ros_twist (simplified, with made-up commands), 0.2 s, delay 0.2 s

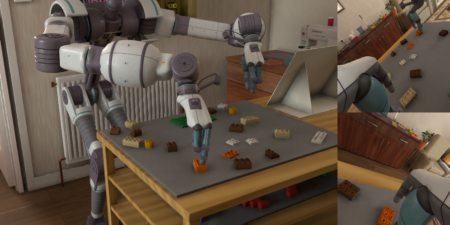R 972 -192 62, 0 0 -100, 87 -49 0, 35, tips 21 20 153, 21 96 155, 9 54 93. L 761 242 141, 0 -1 -100, -87 49 0, 22, tips 22 -29 153, 22 -88 154, 8 -54 93. Base. Camera 1788 -887 546, -77 55 -32, 59 81 -2

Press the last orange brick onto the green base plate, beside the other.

right_twist: {linear: {x: 0.000, y: 0.000, z: -0.036}, angular: {x: 0.00, y: 0.00, z: 0.00}}
right_gripper: {position: 0.035}
right_thumb: {thumb_x: 0.000, thumb_y: 0.000, thumb_z: 0.000}
right_index: {index_x: 0.000, index_y: 0.000, index_z: 0.000}
right_middle: {middle_x: 0.000, middle_y: 0.000, middle_z: 0.000}
left_twist: {linear: {x: 0.000, y: 0.000, z: 0.000}, angular: {x: 0.00, y: 0.00, z: 0.00}}
left_gripper: {position: 0.022}
left_thumb: {thumb_x: 0.000, thumb_y: 0.000, thumb_z: 0.000}
left_index: {index_x: 0.000, index_y: 0.000, index_z: 0.000}
left_middle: {middle_x: 0.000, middle_y: 0.000, middle_z: 0.000}
cmd_vel: {linear: {x: 0.000, y: 0.000}, angular: {z: 0.00}}
